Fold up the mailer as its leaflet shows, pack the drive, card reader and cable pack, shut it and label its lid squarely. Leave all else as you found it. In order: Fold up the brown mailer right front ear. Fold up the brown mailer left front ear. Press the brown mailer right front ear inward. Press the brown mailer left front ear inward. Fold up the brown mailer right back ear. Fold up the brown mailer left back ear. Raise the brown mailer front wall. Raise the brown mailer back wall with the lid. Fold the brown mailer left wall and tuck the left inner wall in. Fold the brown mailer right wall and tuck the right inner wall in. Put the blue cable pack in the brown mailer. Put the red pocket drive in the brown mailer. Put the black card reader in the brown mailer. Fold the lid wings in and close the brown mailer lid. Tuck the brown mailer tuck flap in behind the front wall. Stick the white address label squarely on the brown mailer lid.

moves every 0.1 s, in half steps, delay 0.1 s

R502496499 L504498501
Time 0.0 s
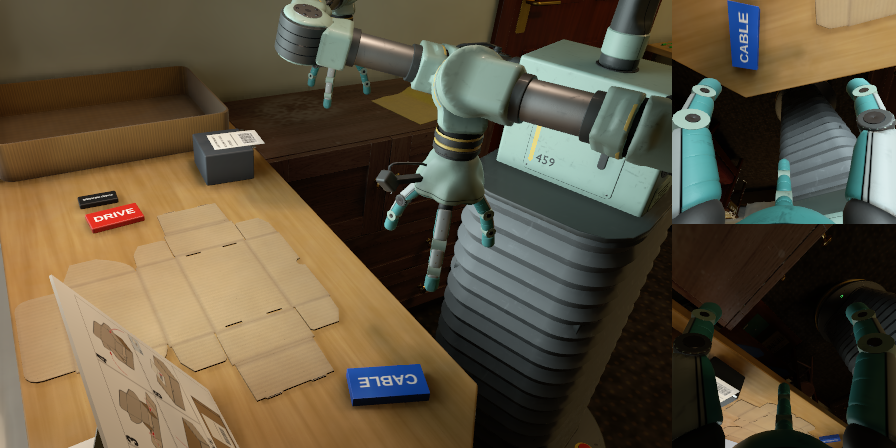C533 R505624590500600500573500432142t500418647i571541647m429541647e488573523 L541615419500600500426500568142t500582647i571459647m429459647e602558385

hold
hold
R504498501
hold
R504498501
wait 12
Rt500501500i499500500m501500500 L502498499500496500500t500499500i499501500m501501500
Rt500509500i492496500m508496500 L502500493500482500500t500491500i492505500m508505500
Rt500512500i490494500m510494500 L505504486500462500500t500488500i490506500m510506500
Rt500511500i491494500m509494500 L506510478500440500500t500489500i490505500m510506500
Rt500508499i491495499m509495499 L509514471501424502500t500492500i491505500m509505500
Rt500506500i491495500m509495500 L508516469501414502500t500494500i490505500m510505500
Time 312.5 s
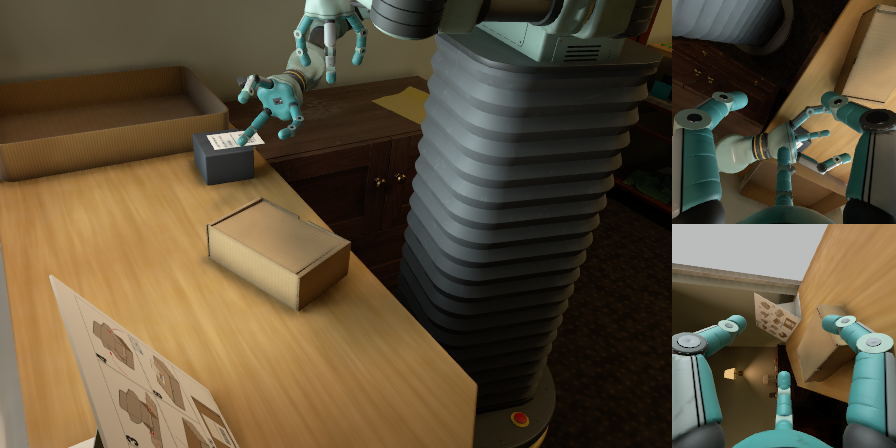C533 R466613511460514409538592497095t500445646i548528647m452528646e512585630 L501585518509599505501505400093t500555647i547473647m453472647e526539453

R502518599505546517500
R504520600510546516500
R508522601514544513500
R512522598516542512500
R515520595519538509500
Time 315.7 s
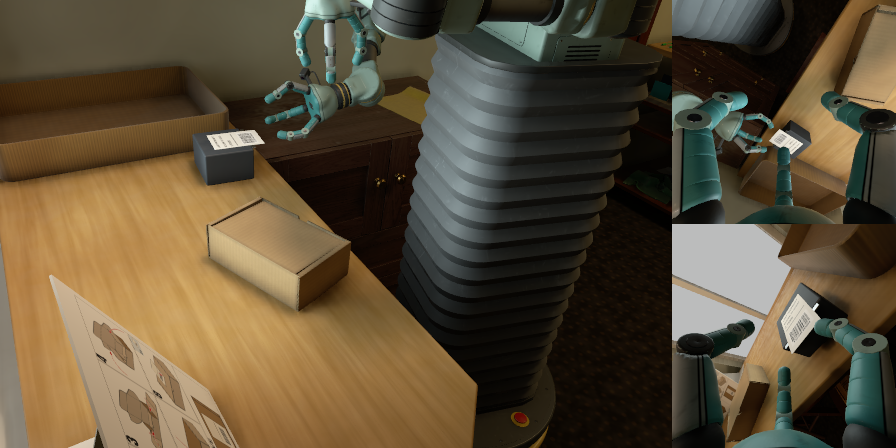C533 R471635561411521459519598509071t500457646i538522646m463522646e531592647 L501585518509599505501505400093t500555647i547473647m453472647e526539453

R502540501t500511500i490494500m510494500
Rt500512500i490494500m510494500
Rt500512500i490494500m510494500
Rt500503499i496498499m504497499
Rt500514495i482490493m518489493
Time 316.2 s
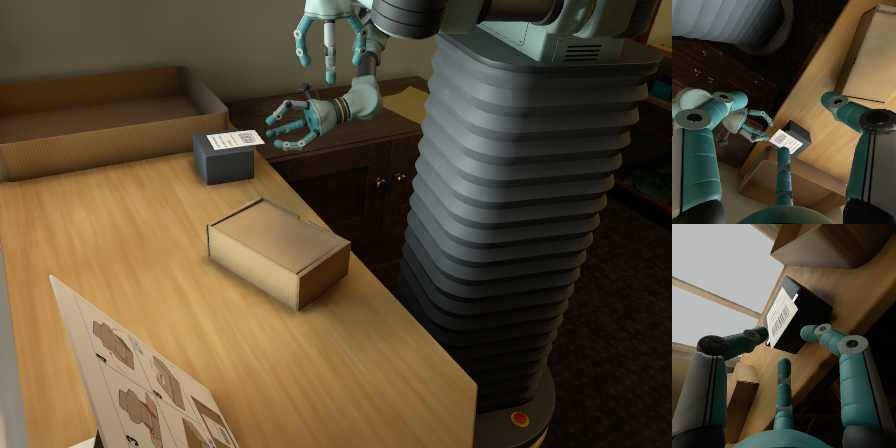C533 R471641561411521459519598509039t500473646i525514646m476514647e532594646 L501585518509599505501505400093t500555647i547473647m453472647e526539453

Rt500503500i496498500m503498500
Rt500512496i486492494m514492494
Rt500496502i504503503m495503503
R492498494t500496502
R469502484t500494503i507504504
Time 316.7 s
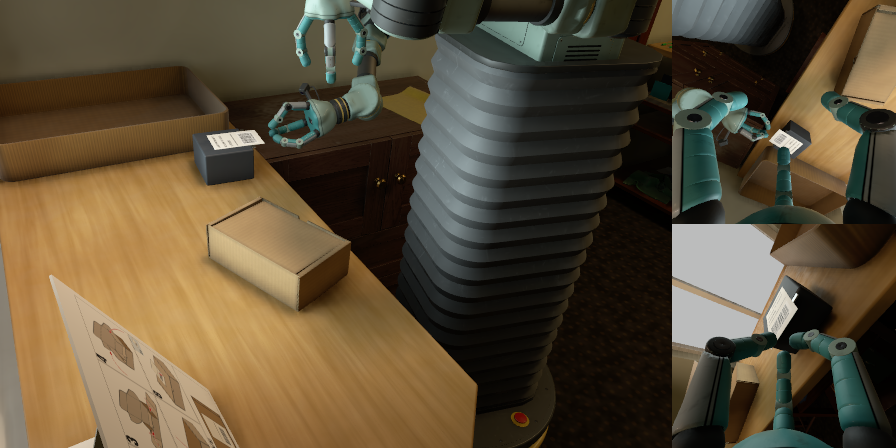C533 R470641561411521459519598509028t500477646i518511645m481511645e531594646 L501585518509599505501505400093t500555647i547473647m453472647e526539453

R452504476
R450504476
R462502481
R478500489
R490498492
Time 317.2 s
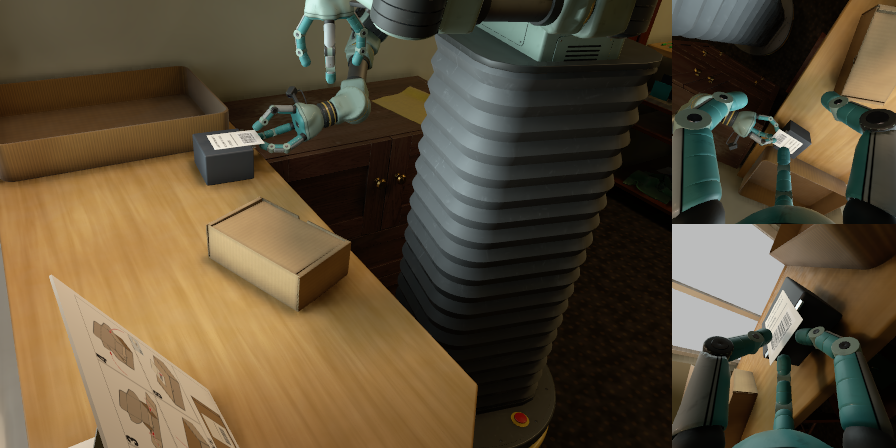C533 R462642557411521459519598509031t500476646i520512646m480512646e528595641 L500585517509599505501505400093t500555647i547473647m453472647e526539453

hold
hold
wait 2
Rt500505500i496498500m504498500
R502496499
Rt500505500i496497500
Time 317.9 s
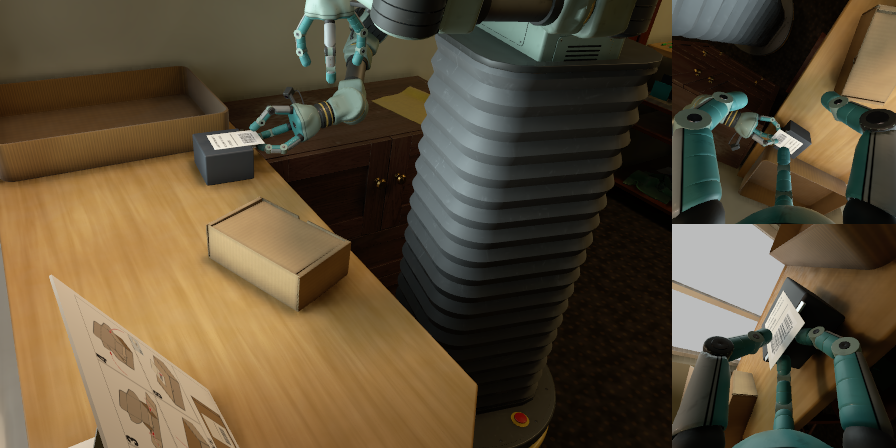C533 R461642557411521459519598509028t500478647i519511647m481511646e527595640 L501585518509599505501505400093t500555647i547473647m453472647e526539453

Rt500505500i496497500m504498500
Rt500505500i496497500m504498500
Rt500505500i496498500
Rt500505500i496498500m504498500
Rt500505500i496498500m504498500
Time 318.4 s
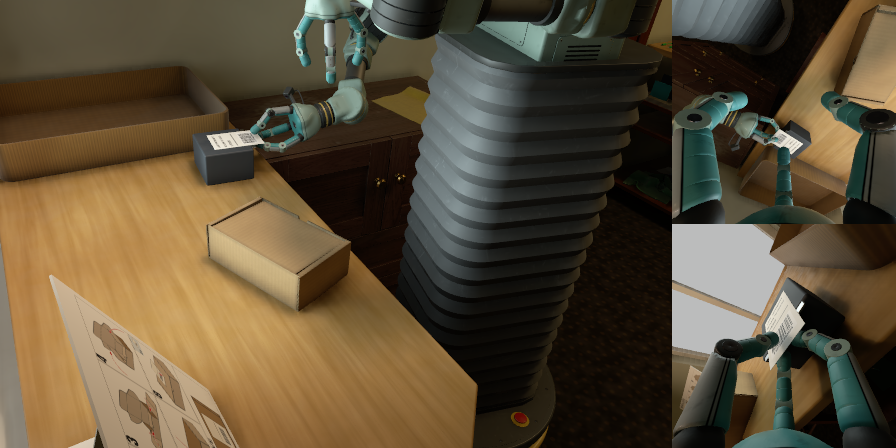C533 R461642557411521459519598509014t500486647i513508647m486508646e527595641 L501585518509599505501505400093t500555647i547473647m453472647e526539453

Rt500505500i496498500m504498500
Rt500505500i495497500m504497500
Rt500505500i495497500m504497500
Rt500500499i495497500m504497500
Rt500499499i495496499m505497499
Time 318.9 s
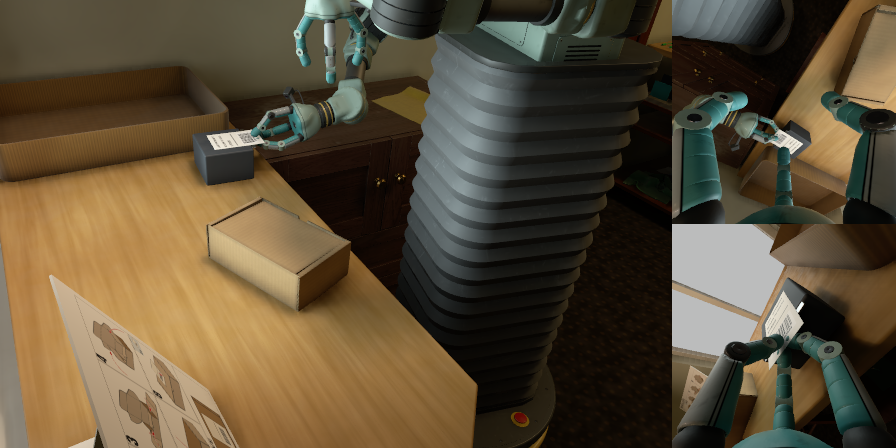C533 R461642557411521459519598509003t500492647i508505648m491506647e527595641 L501585518509599505501505400093t500555647i547473647m453472647e526539453

Rm505497499
Rt500508497i493495495m506496496
Rt500514494i486492490m513492491
Rt500519490i479488484m519489485
hold
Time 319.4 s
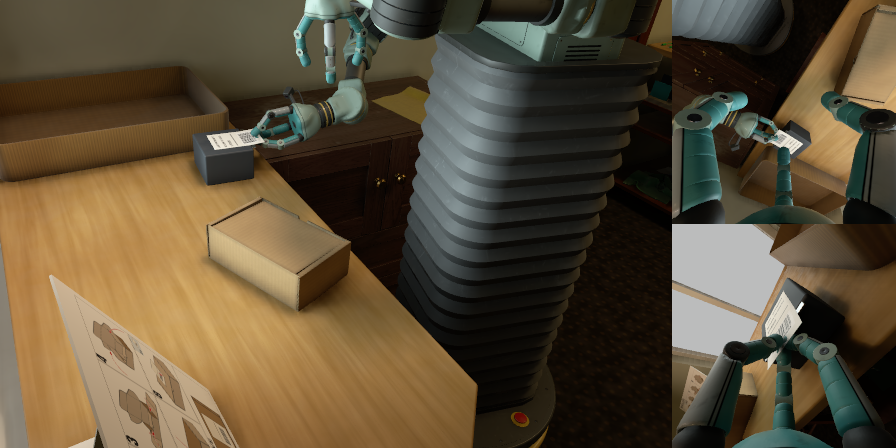C533 R461642557411521459519598509000t500492647i506504647m494504646e527595641 L501585518509599505501505400093t500555647i547473647m453472647e526539453

hold
R504498499
hold
hold
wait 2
R504496499
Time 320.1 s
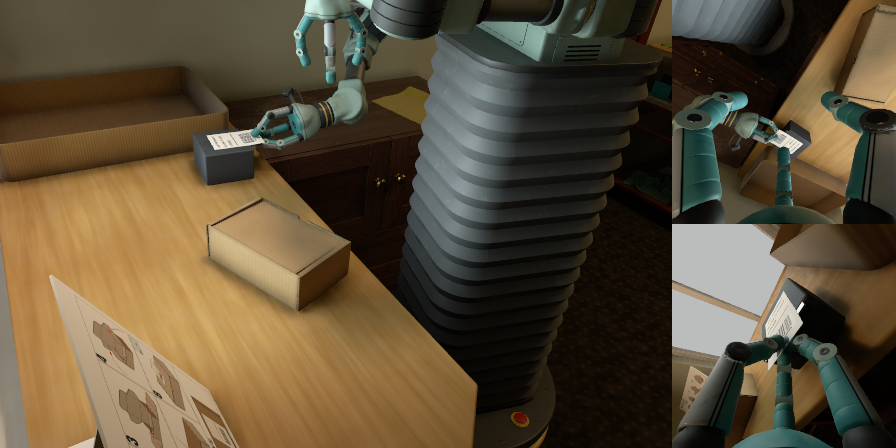C533 R461642557411521459519598509000t500492646i505503647m494504646e527595640 L501585518509599505501505400093t500555647i547473647m453472647e526539453

R506492500
R511488503
R516482504
R522476506
R525470510
R526466512
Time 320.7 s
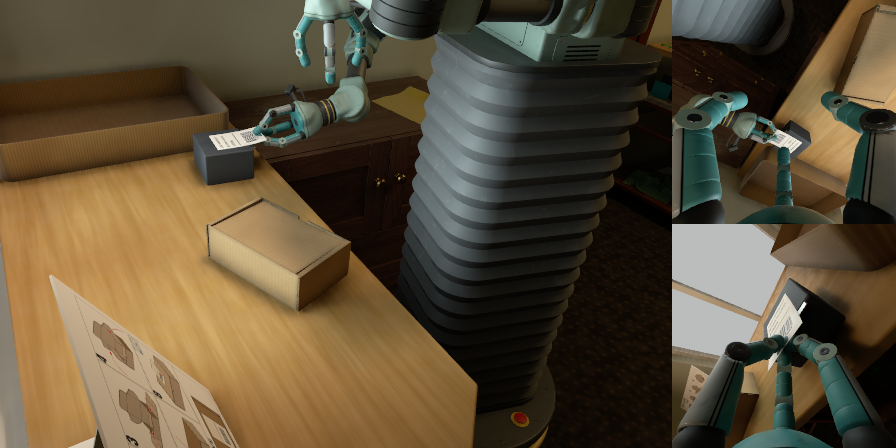C533 R463640557411521459519598509000t500492646i505503646m494504646e528594643 L501585518509599505501505400093t500555647i547473647m453472647e526539453

R530462513
R537458515
R542456518
R546454519
R546454519e510476528
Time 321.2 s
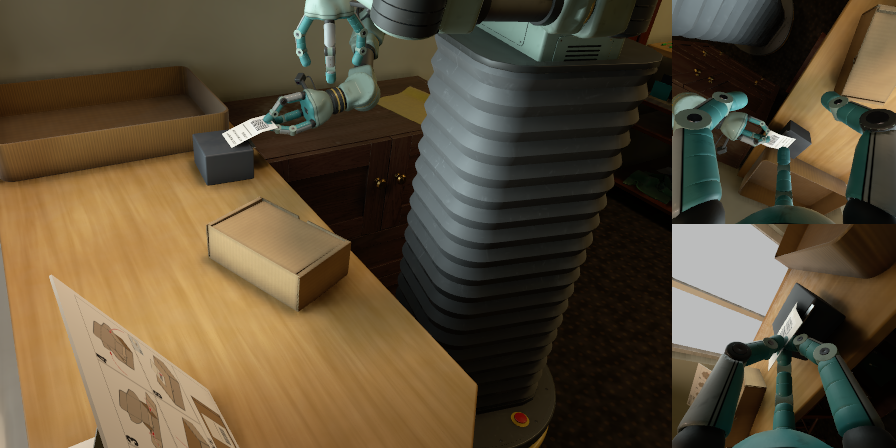C533 R470633561411521459519598509000t500492646i505503646m494504646e531590649 L500585518509599505501505400093t500555647i547473647m453472647e526539453

R539458514
R527470509
hold
hold
hold
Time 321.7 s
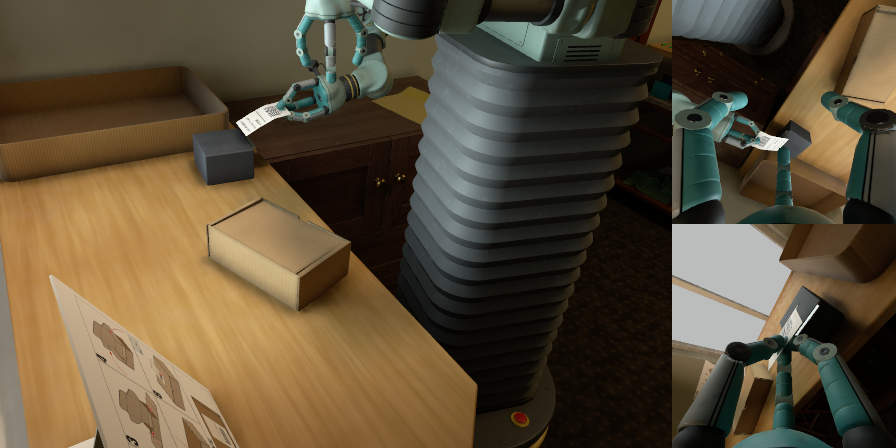C533 R475627563411521459519598509000t500492646i505503646m494504646e532588652 L501585518509599505501505400093t500555647i547473647m453472647e526539453

hold
R529486499 L497506480501506502500t500498500i498501500m502501500
R554476494 L488514462501510502500t500489500i491505500m509506500
R577468471502496499500 L480524439499518502500t500488500i490506500m510506500
R580466442501492498500 L474530426499522502500t500489500i490506500m510506500
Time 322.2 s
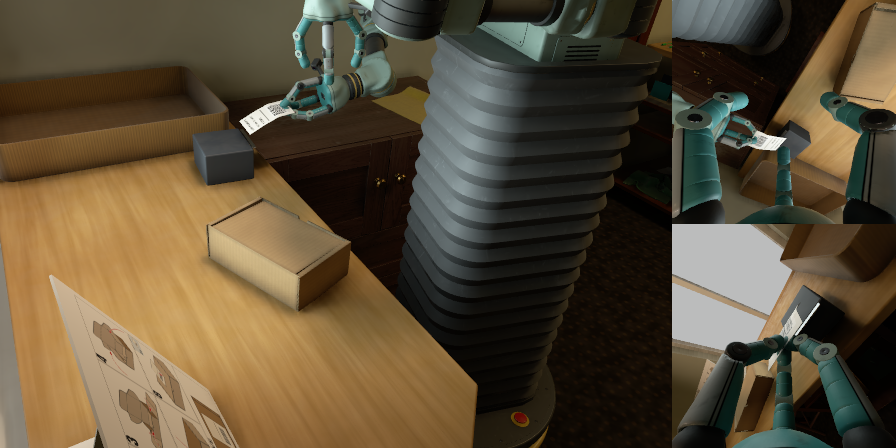C533 R480625563411521459519598509000t500492646i505503646m494504646e534589653 L499586514509599505497505400083t500549647i543475647m457475647e527540449

R560472407503486497500 L470534417499524504500t500488500i490506500m510506500
R535480383503482495500e460542426 L466536412499526504500t500488500i489506500m511506500
R512486368505478495500e443536410 L464536412499526504500t500488500i489506500m511506500
R503490363505478495500e436530401 L464536410499526504500t500487500i489506500m511507500
R498494360507476494500 L466536412499526504500t500492500
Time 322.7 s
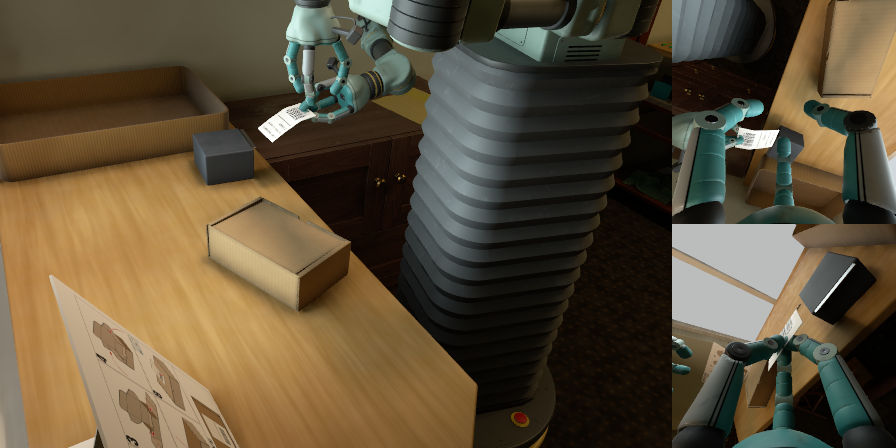C533 R489621543417525451521597513000t500492646i505503646m494504646e528597639 L492593498507600503480505402048t500531647i528484647m472484647e532541440

R500494359507476494500 L468536411500526506500t500490497i488507496m512507496
R498494360506478492500 L469536413500526506500t500497500i497502500m503502500
R498492360504478493500 L468536411497526505500t500492497i491505496m509505496
R498492360504478493500 L466536412497526505500t500484493i481511489m520511489
R498494360504476493500e444484384 L466536412497526505500t500497499i496502499m505503499
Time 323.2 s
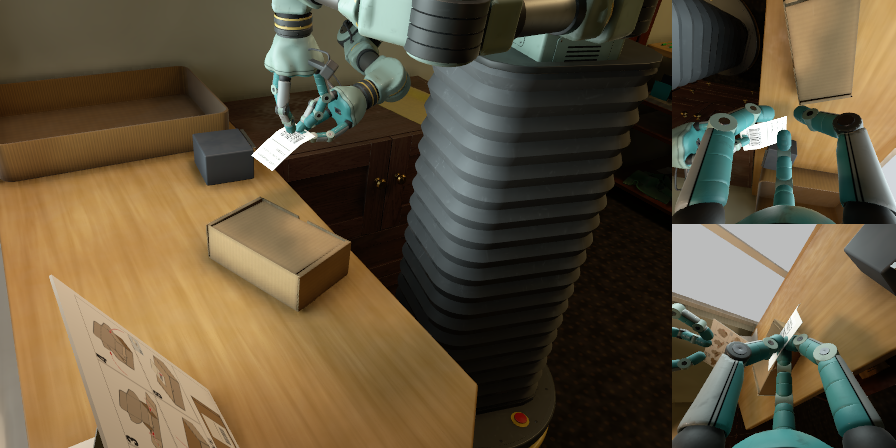C533 R488621515426530440523595520000t500492646i505503646m494504646e517600617 L485601481505600502463503407022t500519645i516491645m483491645e536543433

R496494360505476495500e446476384 L467536414499526504500t500506503i506496504m494496504
R496494360505478495500e450470383 L467536414499526504500i512493507m488493507
R496498360505478495500e458468383 L467536414499526504500
R495506367504480493500 L467534416500524506500
R490526391505484495500 L471530423499522504500
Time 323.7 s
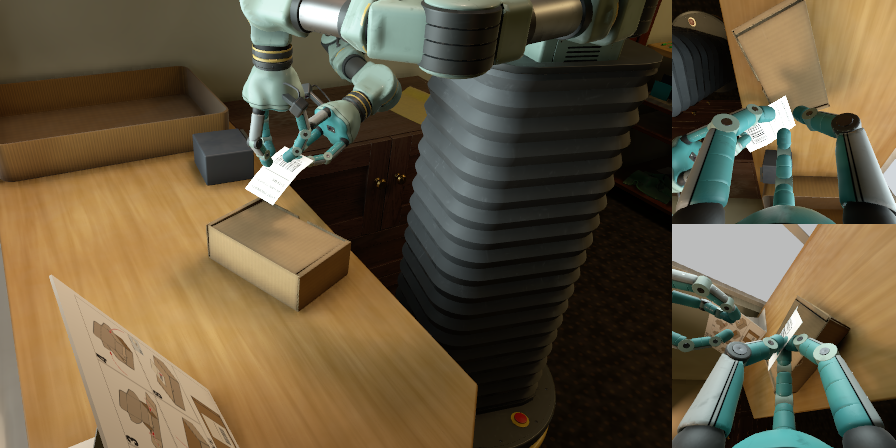C533 R487621487437535430523594526000t500492646i505503646m494504646e508596594 L478609463502600501447502415026t500521646i518489646m482490647e539545429

R488540423 L477526436497520505500
R491536457501494498500 L485516459
L492506479499508502500
L498500494
hold
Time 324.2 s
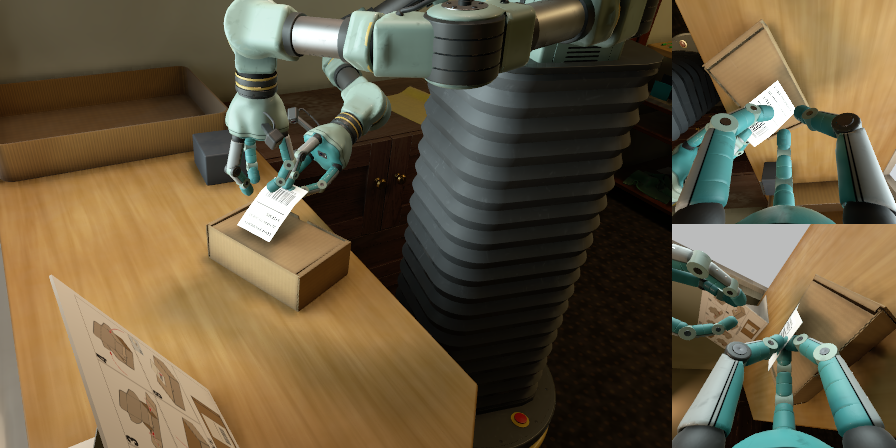C533 R485627474442538427523593529000t500492646i505503646m494504646e508595585 L473613453500600500438500421027t500522647i519489646m482489647e540547429

hold
hold
hold
hold
R501498502 L501496504
R501498504 L502496506
